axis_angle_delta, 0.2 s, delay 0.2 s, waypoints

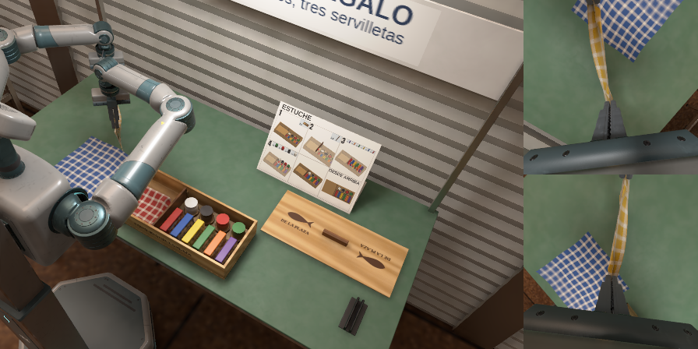R 538 139 160, -4 5 -100, 71 -70 -6, 2. L 690 298 160, -5 4 -100, -71 70 6, 2. Base. Camera -308 -882 1390, 59 26 -77, 49 -87 8

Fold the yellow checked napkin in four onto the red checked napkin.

right position: -0.2 0.6 -0.1; rotation: 0.47 0.70 -0.54 0.4; gripper: 0.3
left position: 0.1 0.4 -0.1; rotation: 0.74 -0.08 -0.67 0.4; gripper: 0.3
base: 0.0 0.0 0.0
